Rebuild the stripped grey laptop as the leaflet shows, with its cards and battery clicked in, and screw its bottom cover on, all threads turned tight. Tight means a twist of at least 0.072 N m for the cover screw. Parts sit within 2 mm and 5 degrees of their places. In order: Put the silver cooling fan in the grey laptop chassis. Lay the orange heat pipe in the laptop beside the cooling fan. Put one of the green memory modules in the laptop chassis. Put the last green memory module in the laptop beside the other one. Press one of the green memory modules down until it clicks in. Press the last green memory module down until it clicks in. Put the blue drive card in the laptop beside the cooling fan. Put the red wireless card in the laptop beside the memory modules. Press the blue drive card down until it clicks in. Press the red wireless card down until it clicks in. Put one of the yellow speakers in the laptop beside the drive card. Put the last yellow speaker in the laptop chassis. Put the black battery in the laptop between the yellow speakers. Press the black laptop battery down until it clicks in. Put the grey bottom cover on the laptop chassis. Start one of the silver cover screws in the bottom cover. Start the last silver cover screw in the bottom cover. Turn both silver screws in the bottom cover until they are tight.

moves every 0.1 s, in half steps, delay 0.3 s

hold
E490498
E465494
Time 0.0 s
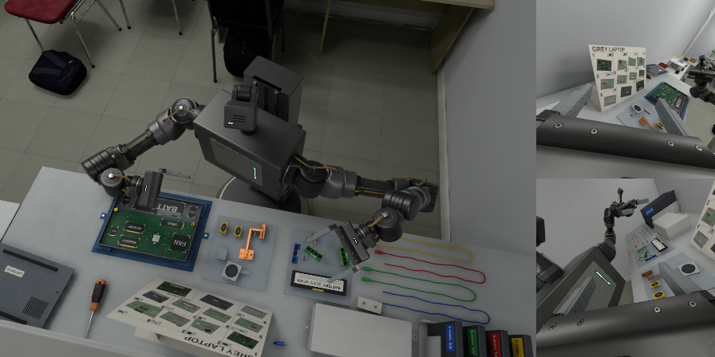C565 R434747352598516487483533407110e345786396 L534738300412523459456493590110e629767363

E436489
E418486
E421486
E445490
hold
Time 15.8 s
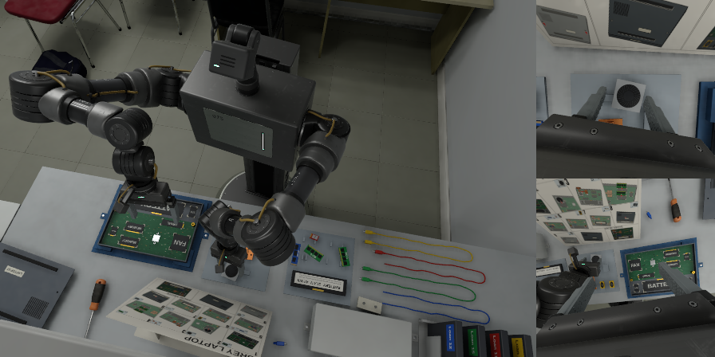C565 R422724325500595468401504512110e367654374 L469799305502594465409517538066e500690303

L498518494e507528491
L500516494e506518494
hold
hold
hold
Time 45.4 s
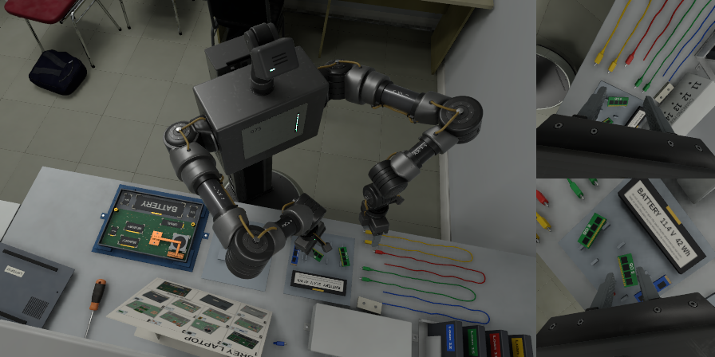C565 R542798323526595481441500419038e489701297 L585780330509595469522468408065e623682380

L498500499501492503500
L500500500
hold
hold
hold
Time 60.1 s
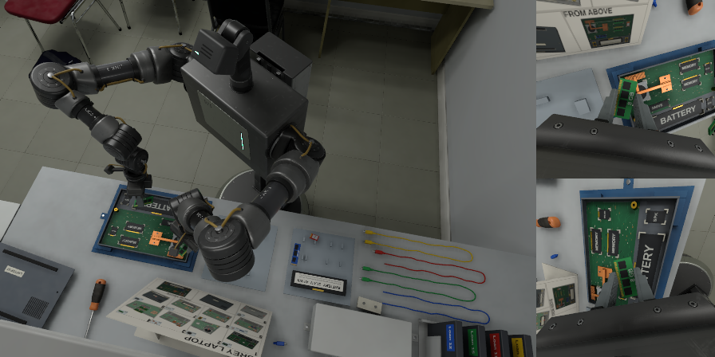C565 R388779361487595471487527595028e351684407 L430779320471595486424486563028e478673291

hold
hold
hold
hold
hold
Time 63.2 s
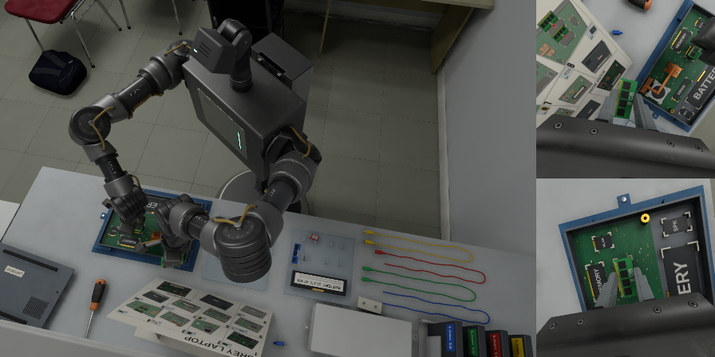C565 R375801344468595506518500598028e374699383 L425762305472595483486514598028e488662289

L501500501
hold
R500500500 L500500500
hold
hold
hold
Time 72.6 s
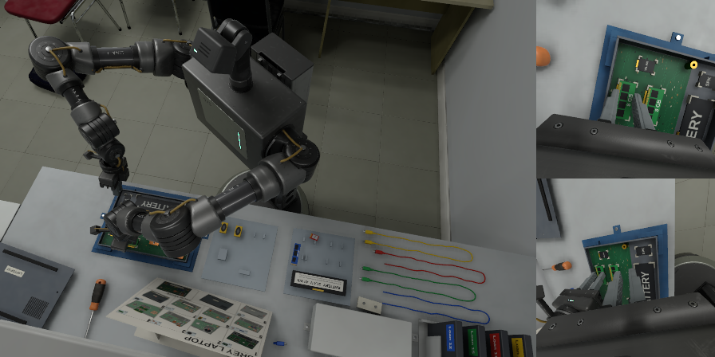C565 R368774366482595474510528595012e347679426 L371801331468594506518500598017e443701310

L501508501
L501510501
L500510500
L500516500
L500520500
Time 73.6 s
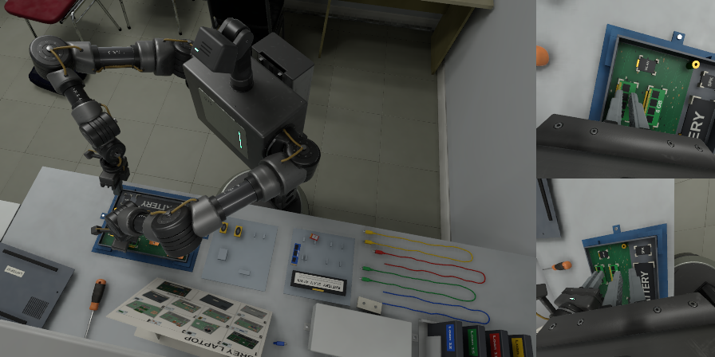C565 R369774367482595474510529595012e347679426 L371802331467594506518500598012e443703310

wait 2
L500522500
L501504499
L504484498500498497500
L506464497501492499500
L515444495503482500500
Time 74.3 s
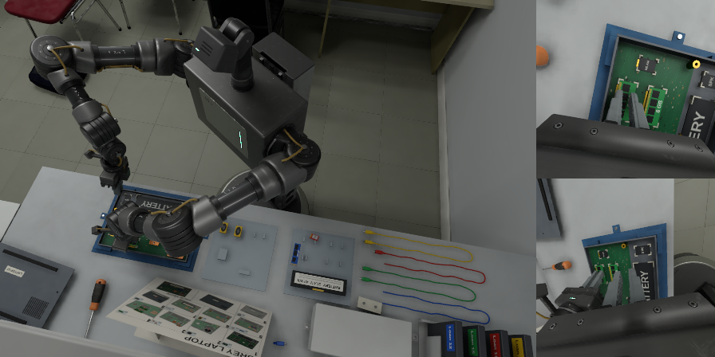C565 R369774367482595474510529595012e347679426 L371802331467594506518500598012e443703310

L527438492504472498500
L532446489507464498500
L532460487507460498500
L535470486507460498500e524476478
L536476485507460498500e525474480
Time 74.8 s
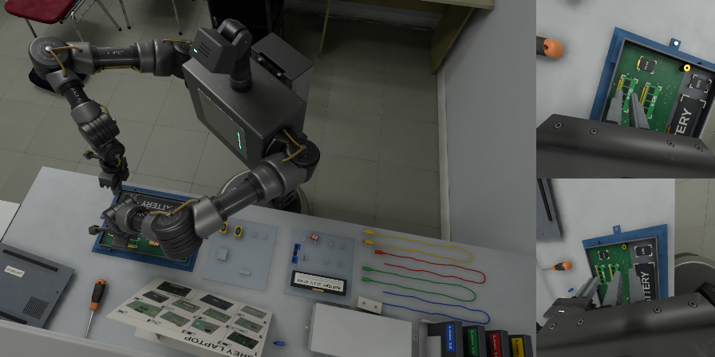C565 R368774367482595474510528595012e347679426 L374793331468595504507498600012e446696307

L538478486507460501500e524484478
L538482486507460501500e524488478
L538484486508460500500
L538486486508460500500
L541486486506460500500
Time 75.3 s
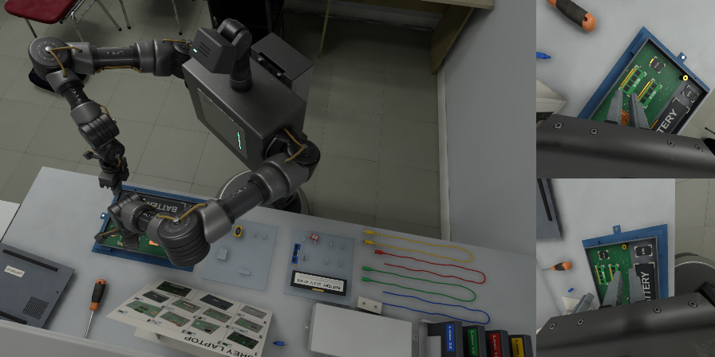C565 R368774367482595474510528595012e347679426 L383785327468595499473492596012e452690301

L544486486506460500500
L546488483507460501500
L551490482507460501500
L555492480507460501500
L559492479507462501500
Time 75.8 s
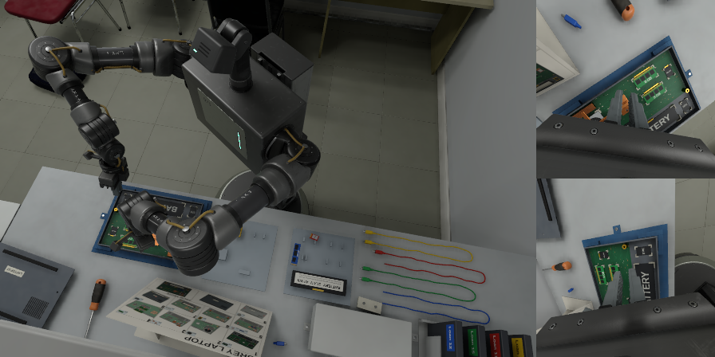C565 R368774366482595474510528595012e347679426 L393782324468595493442486581012e458687296

L562494479507464501500
L562496479506466503500e538488478
L555498480504472501500
L545500485503478500500
L534500488503484500500
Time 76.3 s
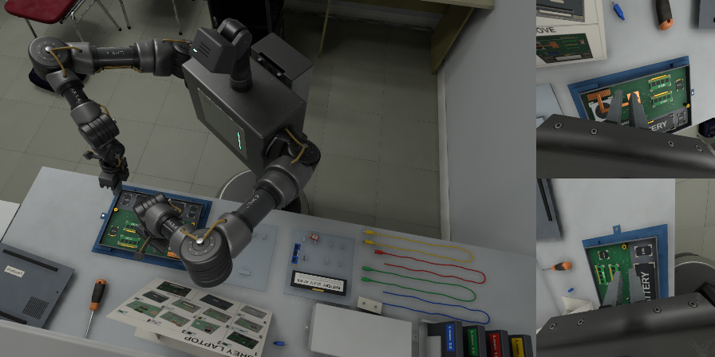C565 R368774366482595474510528595012e347679426 L406779319470595489419481556012e467686289

L524500492501488501500
L514500497
hold
hold
hold
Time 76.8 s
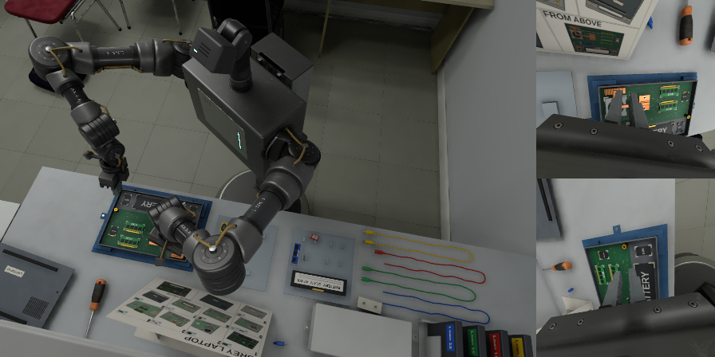C565 R368774366482595474510528595012e347679426 L417779315471595486411478540012e474684286

B500500504
B500500515
L501500499 B500500532
R503500497 L504500496 B500500548
B500500559
R505500496 B500500566
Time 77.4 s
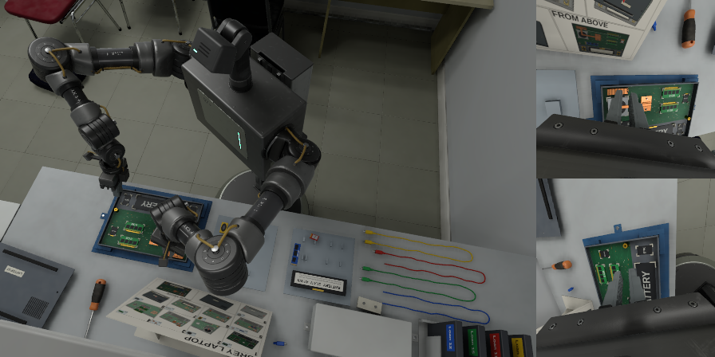C565 R369774365482595473509529595012e347679424 L419779314471595485410478538012e476684285

L503500500500498500500 B500500568
R500498500 B500500566
B500500559
L498500501 B500500550
B500500536
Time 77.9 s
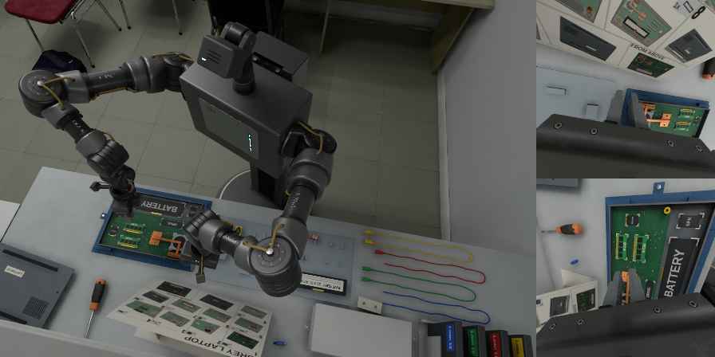C565 R385775339489595470487528595012e351679392 L446779301475595479404478516012e508684286

R499500503 L496500502 B500500519
R495500504 B499500508
L494498502500502500500 B496500510
B491500520
L504498500500500500500 B486500533
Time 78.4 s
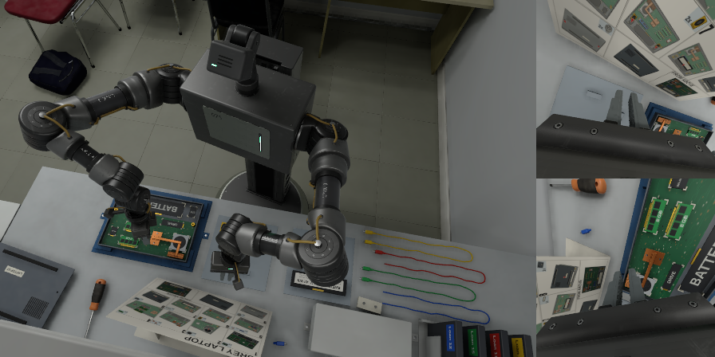C565 R401774323493595469472528592012e358679370 L466779295479595475402478500012e529684291

R509498501 B481499545
L507498502 B478499554
B474499561
L501500502 B472498567
R500498500 B470498573
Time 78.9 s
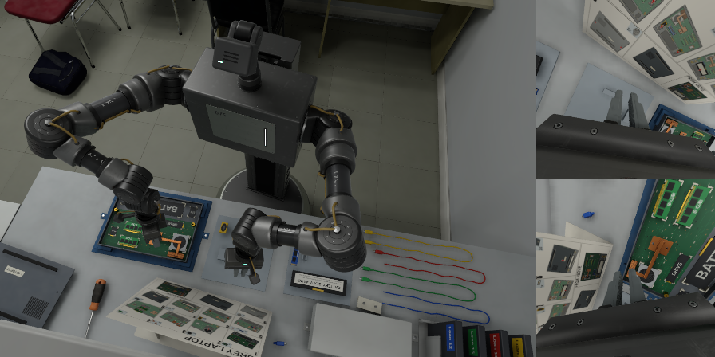C565 R412774321497595468464528589012e365679364 L480779299481595474403479491012e544684301

B468498576
B467498577
B467498578
B468498577
B470498572
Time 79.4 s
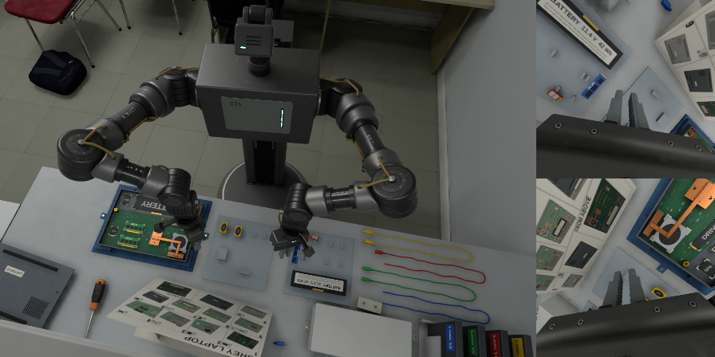C565 R445774320505595469442528576012e389679349 L517779316489595470408478467012e578684334

R498502500 B472498568
B475498560
B478498552
B481499542
R496500499 B486499532
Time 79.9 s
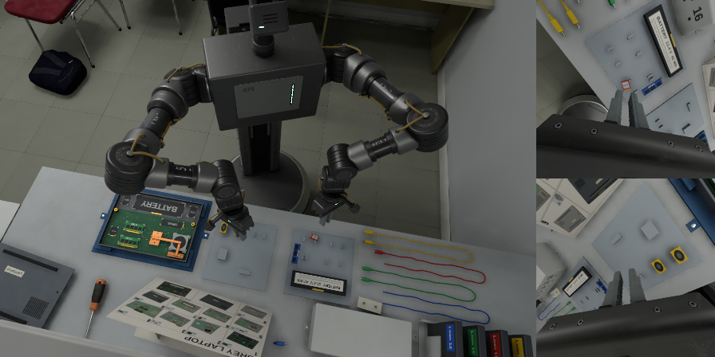C565 R481774328513595471423528557012e418679340 L550779345498595468421478442012e604684379

L496500499 B491499521
B496499511
R497502497 L498502495
hold
hold
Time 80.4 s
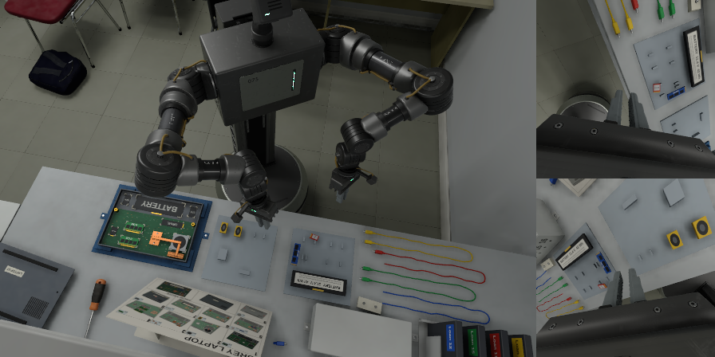C565 R498774337518595473415528545012e434679339 L564779364502595467431478431012e612684405

hold
R515506500498498504518 L501498503498488504500 B500500500
R533516494499494508500 L500500500499478508500
R555530486496490516500 L500502500500468511500
R573538480494486519500 L501502498499464513500
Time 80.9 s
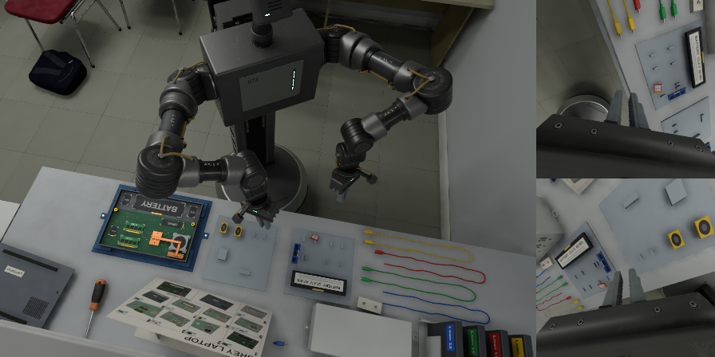C565 R498774337518595474415528545012e434679339 L564779364503595468431478431012e612684406

R586544481495484522500 L500500500498462514500
R587546482495484524500 L502498501498462514500
R578548482494484521500 L502498501499462513500
R566550482494484519500 L500500500499462513500
R547550485495486517500e586540528 L498500499499462513500
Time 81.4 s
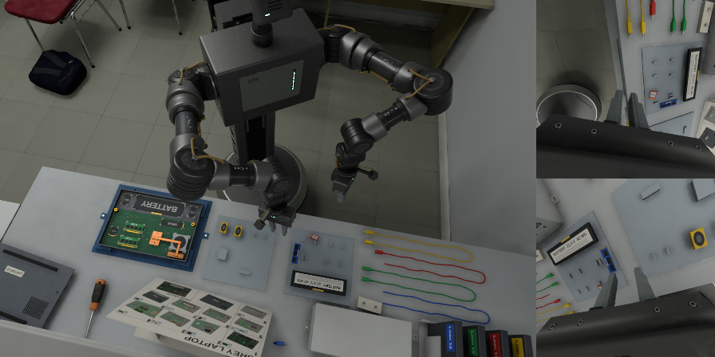C565 R511782333508596472408518536030e455684340 L564779364502595468453472416012e612686406

R534550486496490516500e571538527 L498500499499460513500
R522544489498492510500e548532520 L498500499499462513500
R512538492500494506500 L499500502498462514500
R505528493 L499498502499466513500e501498503
R500520494 L500498500498470510500
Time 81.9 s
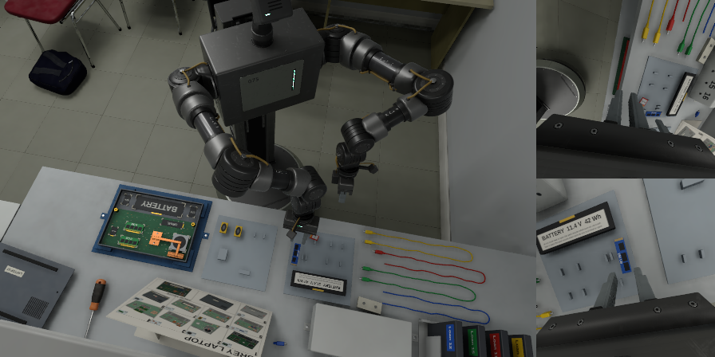C565 R526794329495595469403503524030e480694347 L564779364503595468486468406012e613687406

R500510496 L498500499499476508500
R499504497 L498500499500482506500
hold
R500500500499500502500
hold
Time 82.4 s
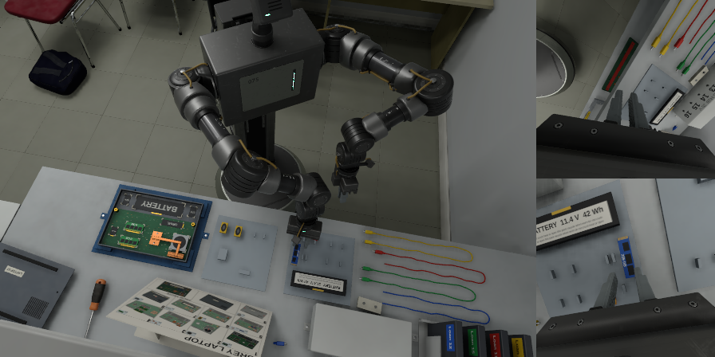C565 R528801328493595468402500522030e484699348 L564779364502594467516467407012e613687406

hold
hold
R492508499
R487516495501500498500e482520486
R486520492e480526485
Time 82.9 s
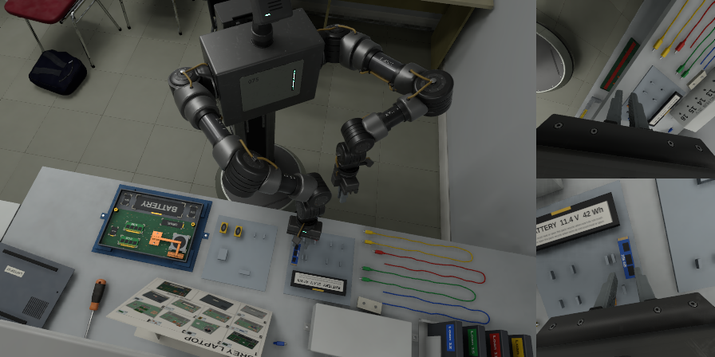C565 R528801328493595468402500522030e484699348 L564779364502595467520468408012e613687406

R490520492e487526490
R496520494e493520495
R498514495e495516496
R499508497 L501500503
hold
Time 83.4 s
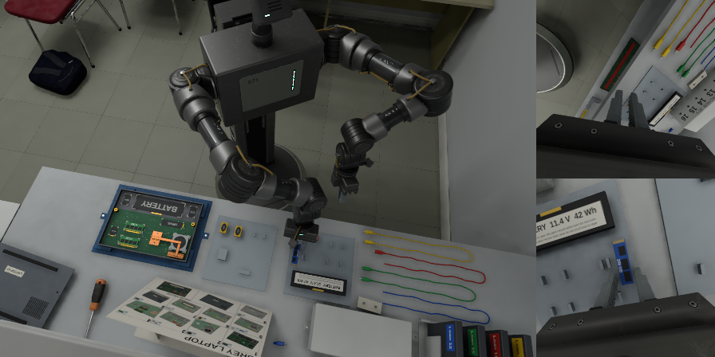C565 R526805326493595469402500521030e481703346 L564779364502595468520468407012e613688406

hold
R500500500500500500470
hold
hold
hold
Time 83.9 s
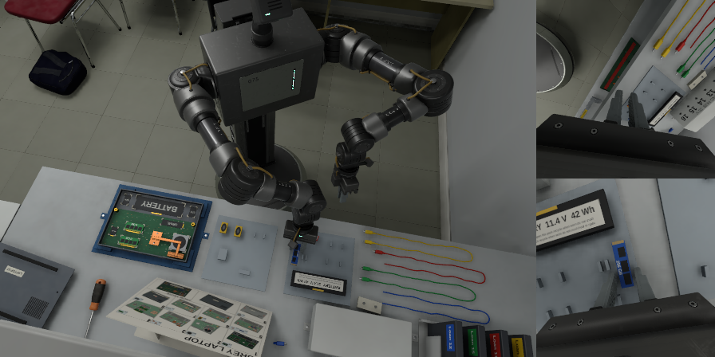C565 R526807326493595469402500522030e481706346 L564779364502595468520468407012e613687406

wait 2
R500482500 L490504487501488503525
R498464499499502497500 L479508476505476504500
R490440494500508489500 L471512466507468505500
R480428485502512479500 L466512462508464507500
R463430474504514476500 L465514460508462507500
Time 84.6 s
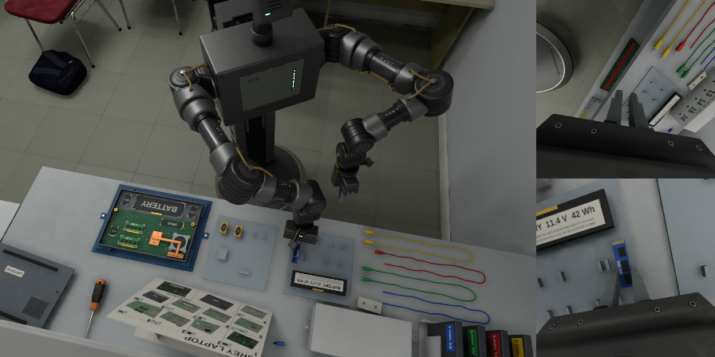C565 R526806326493595468402500521020e481705346 L564780363503595468522468408012e613688405

R450442464504514474500 L465514460506462507500
R445458460504514476500e390472473 L465514460506462507500
R448470464503512477500 L465516460506462507500
R455478468502510484500 L468518461508460507500
R463482474503508486500 L472520463506462507500e448520474
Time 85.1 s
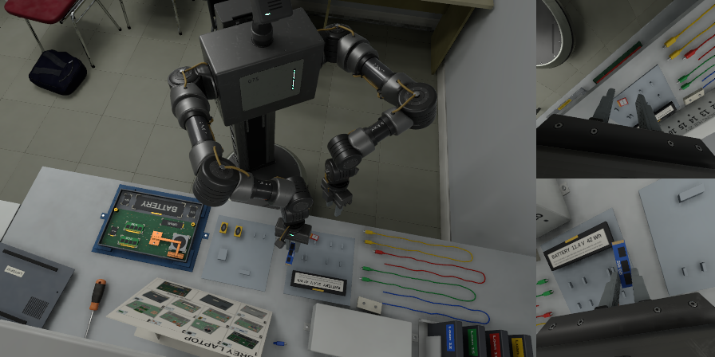C565 R519790321505595470406515531020e463695340 L556783354506597475551476417037e601691396

R473486481502506490500 L473524465506462507500
R482492486500504494500 L475530470507462505500
R490496494 L478538476507462505500e452528480
L484542481505464504500e455524484
R500500500500500500500 L492538484504470502500e460518488
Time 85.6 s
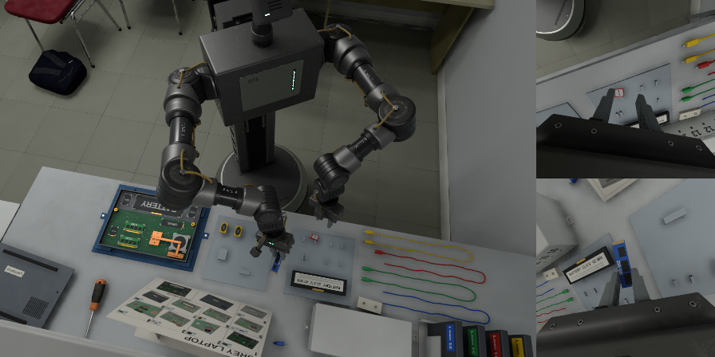C565 R509785314517594471412528539020e443692336 L548788344507598483576484438037e588697390

L494534489502480501500
L497526492502490501500
L499520497
L502512501
hold
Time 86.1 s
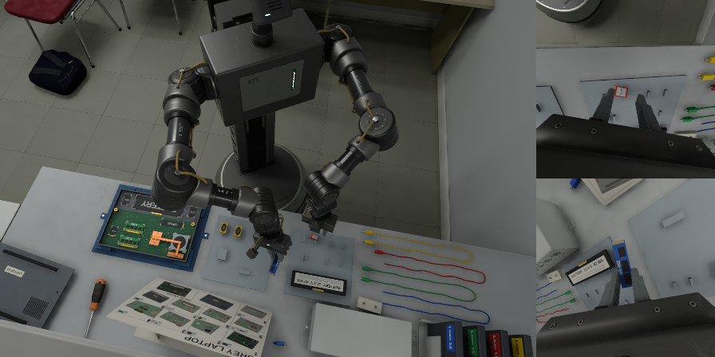C565 R508784313518594471413529539020e441692336 L544797339508599490591488460037e577703386

hold
hold
hold
L494508498497500501500
L488518497
L490522498499502502500
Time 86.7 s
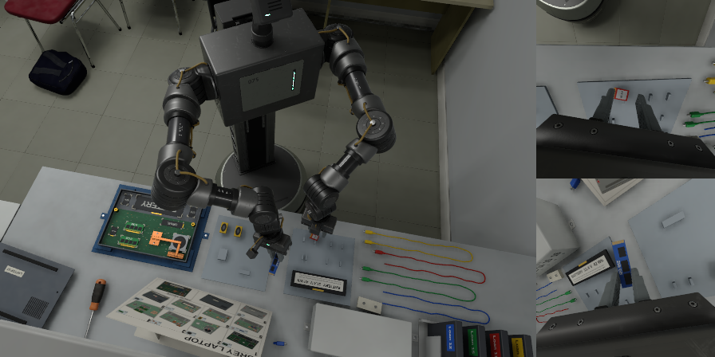C565 R508784313518594471413529539020e441692336 L544800339508599491592489461037e577705385

L494522498
L499520497
L501516498
hold
L500502500
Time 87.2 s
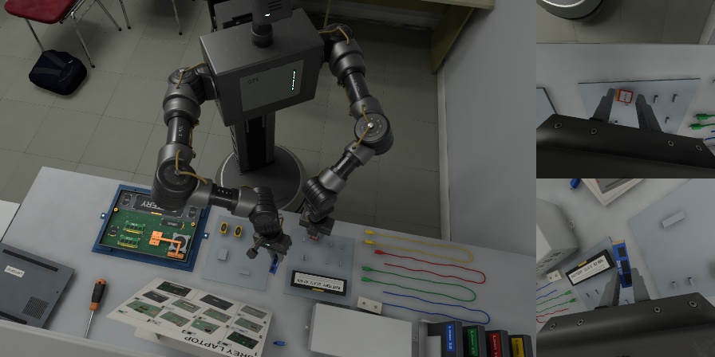C565 R508784313518594471413529539020e441692336 L542804339507599490591489461037e576708385

hold
L500500500500500500463
hold
hold
hold
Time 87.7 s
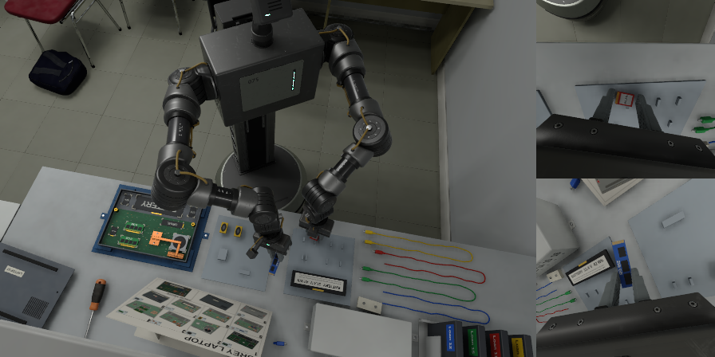C565 R508784313518594471413529539020e441692336 L542806338507599490591489461037e575710385

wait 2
R502498505498488504500 L502486501
R504496510495476507500 L502470501500504500500
R505496515494466509500 L507456499498516499500
R507496516494462510500 L514450497497528497500
R507494516494460510500 L519452495497534497500
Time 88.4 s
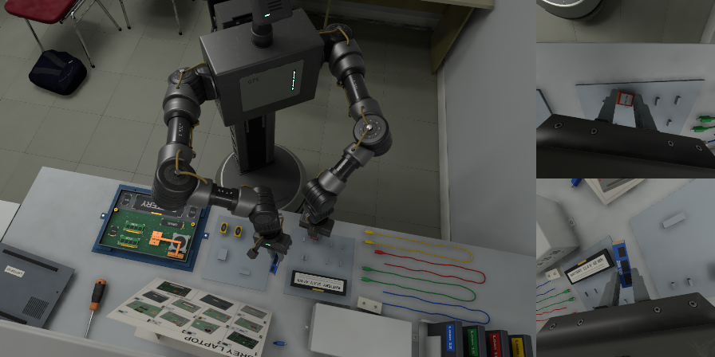C565 R508784313518594471410528535020e441692336 L543804338507599490591489461028e575709385

R507494516492460510500e511482505 L522456494498538495500
R507494516492460510500 L523464492497540492500
R507496516491460511500 L522470494497540492500
R507496516493460512500 L525474493497538492500e515464511
R507496516493462512500 L525476493497538492500
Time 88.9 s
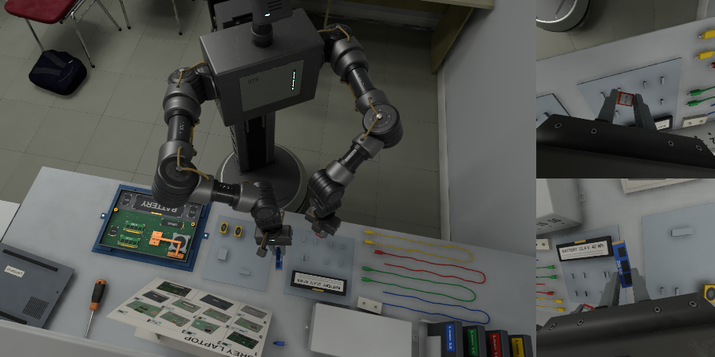C565 R509783317519594471402521502020e442689337 L547793337507599486578486439028e580700387

R507494516494462510500 L525480493497540492500
R507496516494460510500 L524482495497540492500
R507496516494460510500 L525482493497538492500
R507496516491460511500 L525482493497538492500
R507494516491460511500 L525482493497540492500
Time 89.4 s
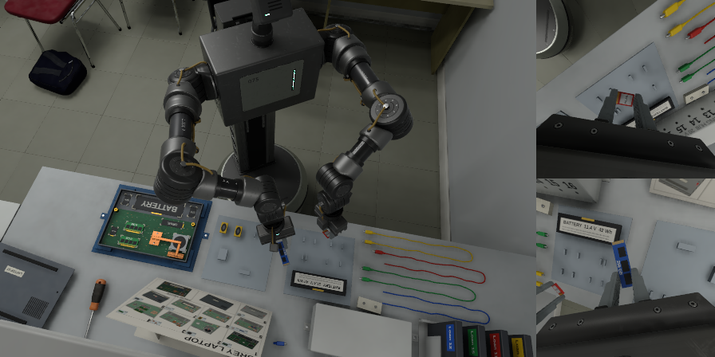C565 R511782321520594472406510468020e444686338 L552787335508598480552479417028e583692389

R507494516494460510500 L526482493497540490500
R507494516494460510500 L527480492497540490500
R507496516494460510500e512484507 L527480492497538490500e516474513
R507496516491460511500 L532478491495538491500e517472516
R507496516491462511500 L533478492495538491500
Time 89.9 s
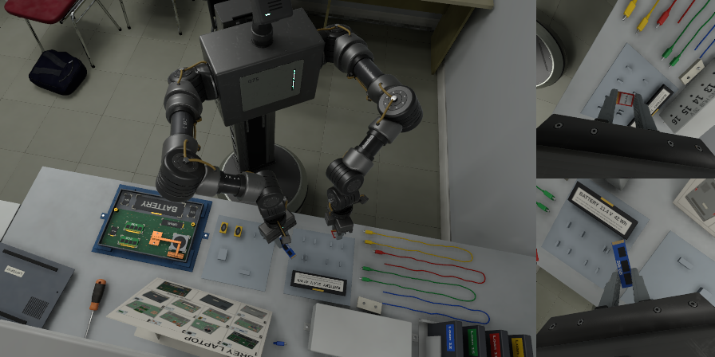C565 R513781324521594473422499438020e446683339 L559783333507597475520474405028e588687392

R507494516494464510500 L535476493496538490500
R505496513494468509500 L537474489497538490500
R503498510495474507500 L539472488498538488500e527486518
R502498505498482506500 L544470488496538488500e533490520
R501498503 L543472490496534490500e529490518
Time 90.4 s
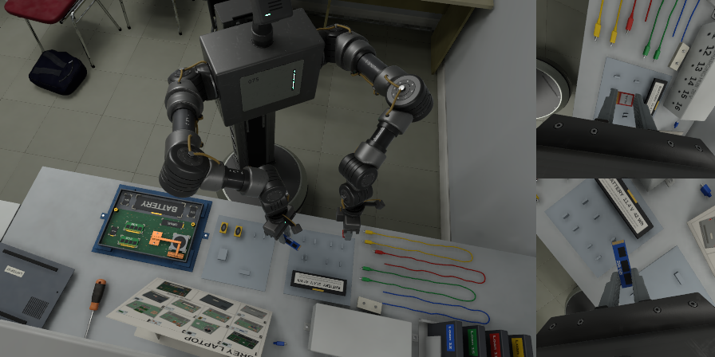C565 R514780328521594473447488416020e449680340 L567777331506595470486471405028e593681396

L538476492497528490500e521488517
L526480493497522492500e514488512
L519486495498516495500
L510492497499508497500
hold
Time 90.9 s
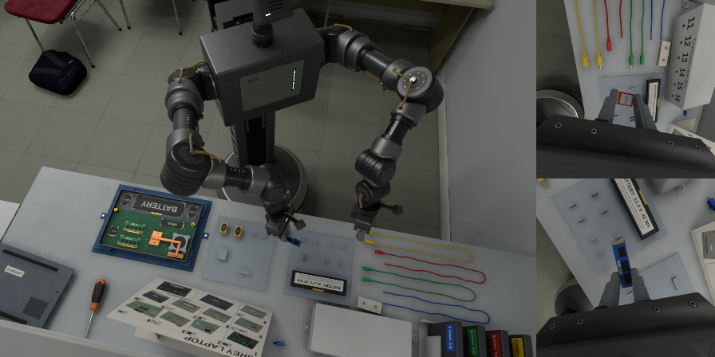C565 R515780329521594474456485411020e450679341 L577771329505594466457472414028e599677400

hold
hold
hold
L500500500500502500500 B499500494
L500500500 B497500484
B495500472
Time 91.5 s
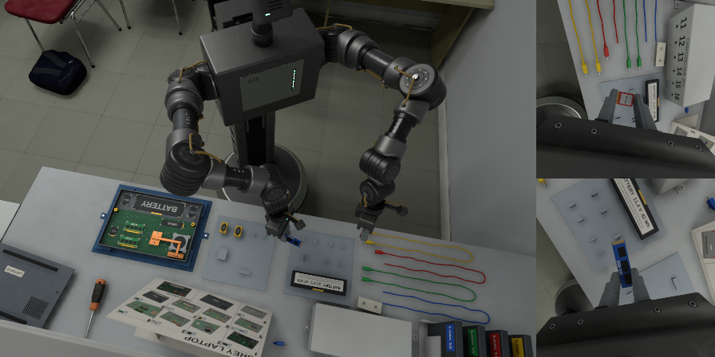C565 R515780329521594474456485411020e450679341 L578769328505594465452472417028e601676402

L494498500 B493500461
B491500451
R496500501 B489501442
B488501435
L498498502 B487501430
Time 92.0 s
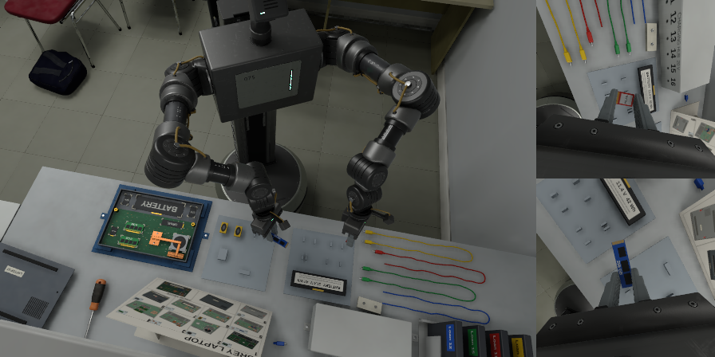C565 R501780330518594472448485416020e440679346 L564770322501594465444471422028e595676395

R498498502 B486501426
B485501422
R498498502498500500500 L498498502 B485501422
B485501422
B486501426
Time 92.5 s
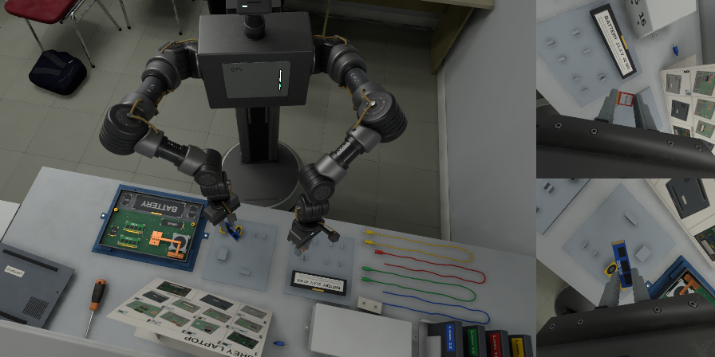C565 R462780338510594469428485432020e408679368 L521770315492594466426472440028e571676378

L502500500 B486501429
B488501435
B489501443
R502500499 L502500499 B491501451
R504500499 B493500461
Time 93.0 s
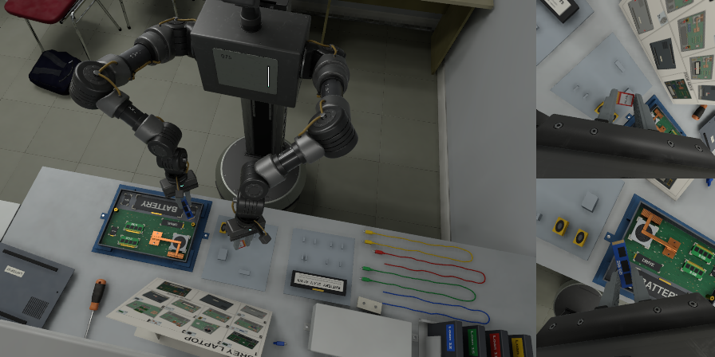C565 R424780359501594466412485455020e381679403 L474769320483594469412472463028e539676366

L504500499 B495500472
L506502498 B496500483
R503500497 L506500498 B500500492
B509500491
B522500481
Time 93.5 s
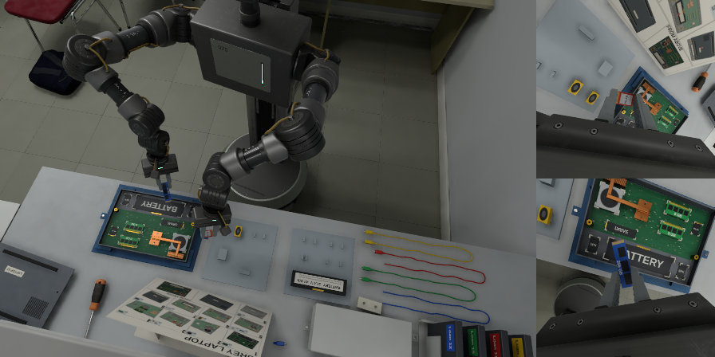C565 R407780374496594466406485469020e370679427 L450769328479594472407472477028e519676363

B535499468
R491506495 L490508493 B547498458
L489506496 B555498451
B559498449
B558497449
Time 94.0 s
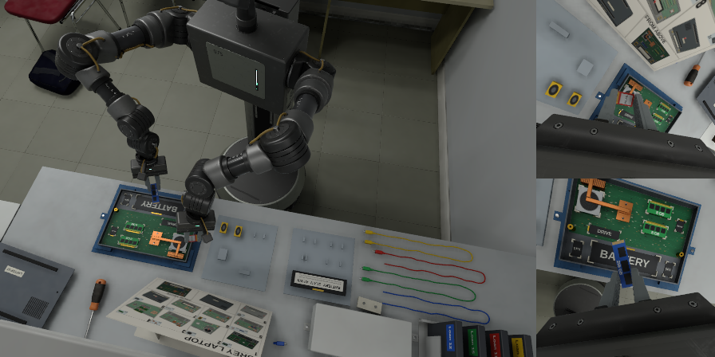C565 R394779371493594467404484477020e363679427 L435769321476593474406471484028e508676354

R501498502 B553498452
B546498460
B534499470
L505496503 B521499481
R507496502
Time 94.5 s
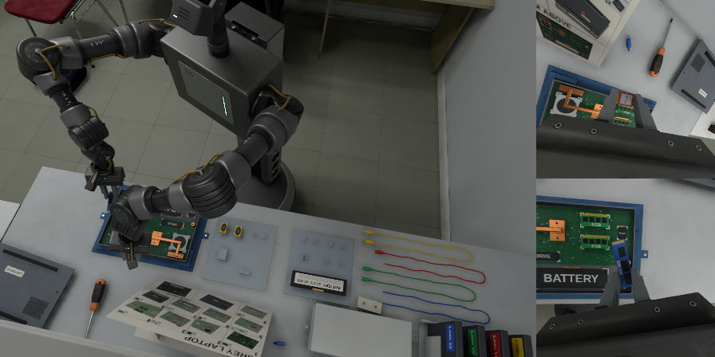C565 R358780364487594469401485495020e338679426 L388770307472594479404472502028e467676327

R510494502 L511494504
hold
hold
hold
L496502498
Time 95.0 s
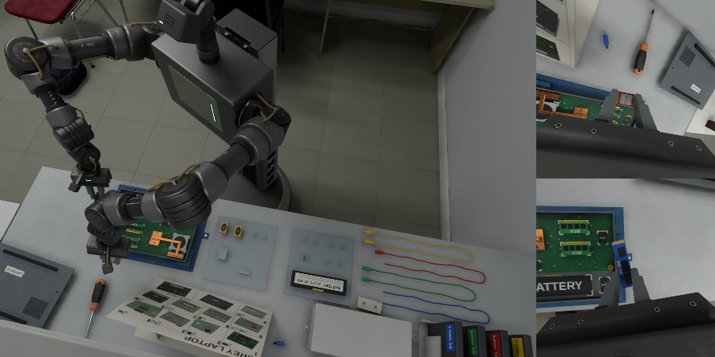C565 R350779363486594469401485499020e330679426 L377769306471594480404472506028e453676319

hold
hold
hold
hold
hold
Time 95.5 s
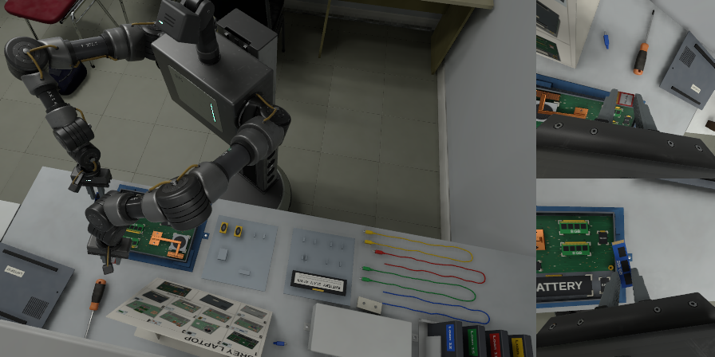C565 R349780363486594469401485499020e331679426 L377770306471594480404472506028e453676319

R516500494503488500500 L500498500497512497500e502506496
R535498491503476500500 L501496502493522495500
R552498487506468500500 L503494500489532494500e503502497
R556498486506464500500 L502494499488536492500
R559500483507460499500 L500492500488538492500
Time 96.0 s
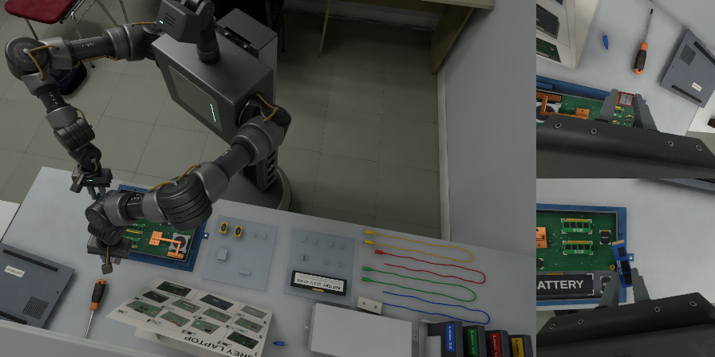C565 R351780363487594470401485494020e331679425 L377769306471594480404473511028e453677319

R557500483507460499500 L499492498488538492500
R558502484507462499500 L498494501488538492500e500498500
R556502486506462498500 L500494500489538491500
R556506486505460496500 L502494499489538491500
R556508486505460496500 L500492500488538492500
